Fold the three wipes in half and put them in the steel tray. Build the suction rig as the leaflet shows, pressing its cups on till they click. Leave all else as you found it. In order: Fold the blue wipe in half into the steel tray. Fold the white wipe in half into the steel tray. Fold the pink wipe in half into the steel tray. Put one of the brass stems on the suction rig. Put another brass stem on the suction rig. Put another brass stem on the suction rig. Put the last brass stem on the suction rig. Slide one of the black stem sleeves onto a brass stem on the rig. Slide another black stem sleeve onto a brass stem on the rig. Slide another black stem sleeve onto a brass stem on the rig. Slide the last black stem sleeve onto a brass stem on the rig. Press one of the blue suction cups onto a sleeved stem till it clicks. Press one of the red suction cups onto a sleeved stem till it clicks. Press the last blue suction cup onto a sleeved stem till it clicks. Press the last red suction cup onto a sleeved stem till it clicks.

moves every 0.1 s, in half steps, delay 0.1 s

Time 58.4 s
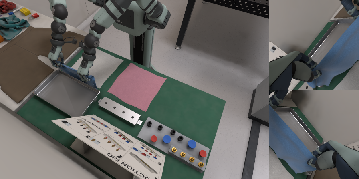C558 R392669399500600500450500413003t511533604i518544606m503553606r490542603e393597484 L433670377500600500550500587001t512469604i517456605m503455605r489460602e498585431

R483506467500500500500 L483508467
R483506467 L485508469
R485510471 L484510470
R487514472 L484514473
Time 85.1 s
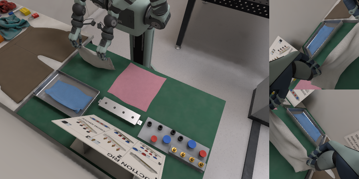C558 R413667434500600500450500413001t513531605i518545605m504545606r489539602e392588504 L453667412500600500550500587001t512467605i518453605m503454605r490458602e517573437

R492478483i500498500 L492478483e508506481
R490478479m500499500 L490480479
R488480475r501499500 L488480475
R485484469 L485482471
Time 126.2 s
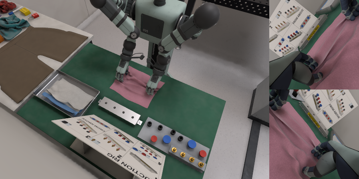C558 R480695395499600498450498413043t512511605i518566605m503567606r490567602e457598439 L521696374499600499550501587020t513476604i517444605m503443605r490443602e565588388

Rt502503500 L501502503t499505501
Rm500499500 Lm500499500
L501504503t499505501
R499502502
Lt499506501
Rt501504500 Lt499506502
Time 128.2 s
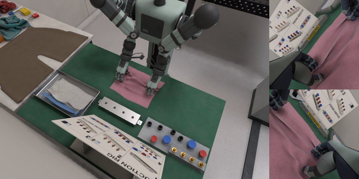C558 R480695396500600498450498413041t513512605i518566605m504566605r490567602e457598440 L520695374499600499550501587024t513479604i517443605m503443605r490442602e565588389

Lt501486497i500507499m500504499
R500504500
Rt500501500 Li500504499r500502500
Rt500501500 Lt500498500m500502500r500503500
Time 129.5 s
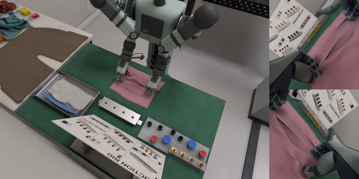C558 R480695395499600498450498413040t513514604i518566605m503566605r490567602e457598439 L520696374499600498550502587009t513470603i517449604m503448605r490453602e565588388

hold
R501504503t499497501
hold
L502502504
Rt500496500m500499500
R499504504 L502504504
R499502504
hold
R501504503t499496500
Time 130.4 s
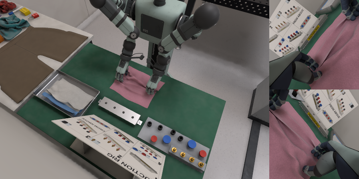C558 R480695395500600498450498413040t513513605i518566605m503566605r490567602e457598440 L520696374499600499550502587011t513471603i517448605m503448605r490453602e565588388

Li500499501
Rt499496500
hold
Rt499495500
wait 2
Rt499507500i500493500m500492500r500493500
Rt500520500i501492501m499491502r498491502
Ri501492501r499489501
Ri500492501m500490501r500489499 L502504504
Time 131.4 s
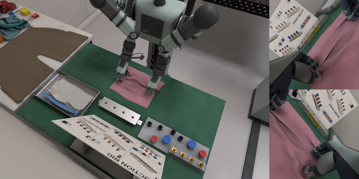C558 R480695395500600498450498413035t513515605i518562606m503562606r489562603e457598439 L520696374499600498550502587012t513472604i517448605m503448605r490453602e565588388

Ri500491500m500488499r501487497
Ri499489499m500488498r501489497
Ri499489498m500487497
Rm501487496
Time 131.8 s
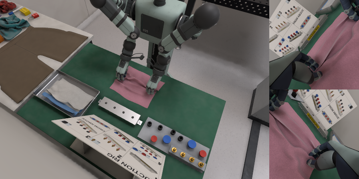C558 R480694395499600497450497413009t513532604i518552606m503557607r489548601e457597439 L520696374499600499550502587012t513472604i517448605m503448605r490453602e565588389

R503506507
hold
Rm500497499
hold
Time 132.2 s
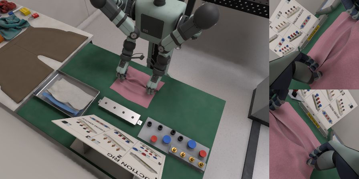C558 R480695395499600498450498413002t513532604i518547606m503546604r490545601e457598439 L520696374499600498550502587012t513472604i517448605m503448605r490453602e565588389

Rt500501500 Lt500496501i501506500m500506500r500503498
Lt500495501i500508499m500508499
Lr500503499
Lm500505498
Lt500496500i500503499
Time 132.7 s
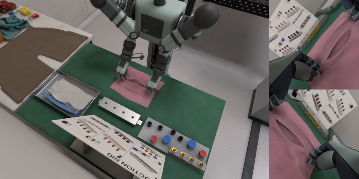C558 R480695395499600498450498413002t513532605i518547606m503546604r490545601e457598439 L521695374499600499550501587003t513470605i517454605m503454605r490456601e565588389

Lt500496499
Lt500494498
Lt500495498
Lt500497499
hold
hold
Lt500494499i500506497m501505497r501504497
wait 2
Lm500503498r500501499
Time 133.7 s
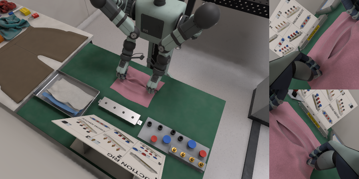C558 R480695395499600498450498413002t513532605i518547606m503546604r490545601e457598439 L521695374499600499550501587001t513470605i518456604m504456603r490459599e565588389

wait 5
Rt500502499i500494497m501495496r501496497
hold
Ri500494497
hold
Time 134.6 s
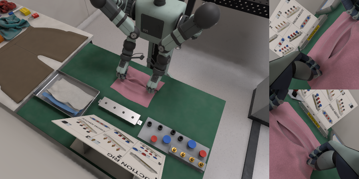C558 R480695395499600498450498413000t513532604i518545605m504545603r490542598e457598439 L521695374499600499550501587000t513469605i518456604m504458602r491460598e565588389

Rt500502500i499495498
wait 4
R501500503 L501502503
R501498503 L501498503
R501492503 L500494500
R501486503501500498500 L499488502
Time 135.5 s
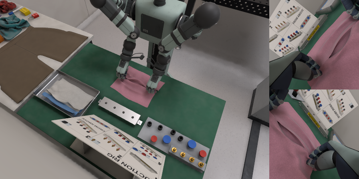C558 R480695395499600498450498413000t514531605i517544604m504544602r491541598e457598440 L521695374500600499550501587000t513469605i518456604m504458602r491460598e565588389

R499484502i500496498 L501484503
R499484502502500501500 L501484503
R502486501502500501500 L501486503501500498500
R502488501 L501488503
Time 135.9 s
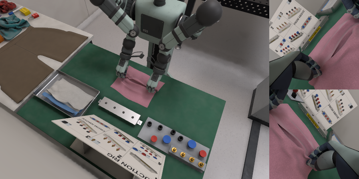C558 R480692396500600500450500413000t513530605i517543603m504543602r491541598e457596442 L521693374500600499550501587000t513468605i518457603m504458602r491460598e567586391

R499492502 L500490500
R499494502 L499494502
L499496502
hold
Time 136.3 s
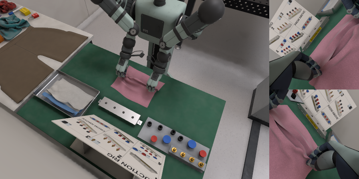C558 R480690395500600500450500413000t513530605i517543603m504543602r491541598e456594443 L521691374500600500550500587000t513468605i518457603m504458602r491460598e569584392

hold
hold
R501492503 L501492503
R501486503 L501486503
R501478503 L501476503
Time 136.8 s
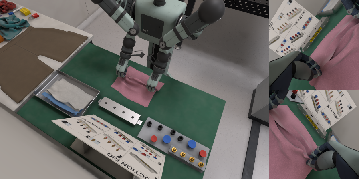C558 R480689395500600500450500413000t513530605i517543603m504543602r491541598e456594443 L521690374500600500550500587000t513468605i518457603m504458602r491460598e569584392

R501472503 L501470503
R499468502 L501468503
R499468502 L500468500500498500500
R499468502 L500468500
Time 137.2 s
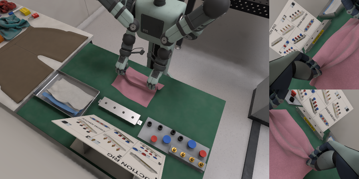C558 R480684395500600500450500413000t513530605i517543603m504542602r491541598e456591447 L521684374500600500550500587000t513468605i518457603m504459602r491460598e573581396

R501468503 L500468500
R502468501 L502468501
R500468500 L501468503
R499468502 L499468502
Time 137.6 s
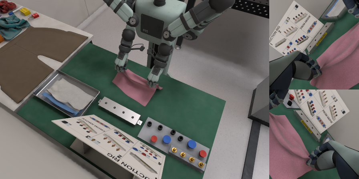C558 R480677395500600500450500413000t513530605i517543603m504542601r491541598e455587451 L521678374500600500549500587000t513468605i518457603m504459602r491460598e578578400

R499470502 L499468502
R499468502 L501468503e529502500
R501468503 L502468501e534510489
R501468503 L502468501e532512488
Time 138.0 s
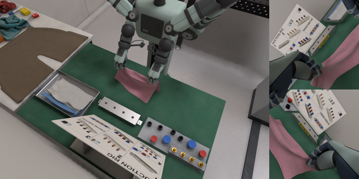C558 R480670395500600500450500413000t513530605i517543603m504542601r491541598e455584455 L520671374500600500549500587000t513468605i518457603m504459602r491460598e583577403

R499470502 L500468500e527510489
R499468502 L499468502502500501500e525512488
R499470502 L501468503e522512488
R501472503 L501470503e517510492
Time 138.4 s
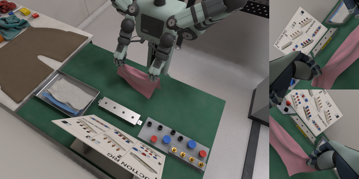C558 R480663395500600500450500413000t513530605i517543603m504542601r491541598e455582459 L521664373500600500549500587000t513468605i518457603m504459602r491460598e590579400

R501474503 L499476502e510508495
R499480502 L499482502e506506494
R499488502 L501486503e504506493
R501494503 Le502504494
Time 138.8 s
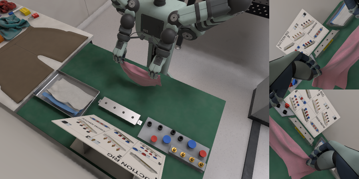C558 R480658395500600500450500413000t513530605i517543603m504542601r491541598e455580462 L521659373500600500549500587000t513468605i518457603m504459602r491460598e593581399

hold
hold
hold
hold
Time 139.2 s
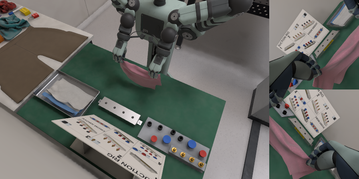C558 R480657395500600500450500413000t513530605i517543603m504542601r491541598e455580463 L521658373500600500549500587000t513468605i518457603m504459602r491460598e594581399

hold
hold
hold
hold
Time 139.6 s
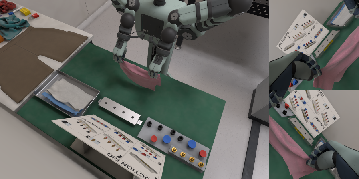C558 R480657395500600500450500413000t513530605i517543603m504542601r491541598e455580463 L521658373500600500549500587000t513468605i518457603m504459602r491460598e594581399

hold
hold
hold
hold
